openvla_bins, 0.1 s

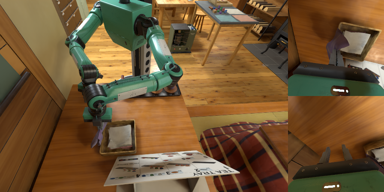R -328 35 787, -23 76 61, 94 33 -6, 40. L -208 146 620, -16 69 70, 98 4 18, 2. Base. Camera 725, 2 -65 -76

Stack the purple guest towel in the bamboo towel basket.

128 128 128 128 128 128 92 135 129 130 127 126 130 0 128 128 128
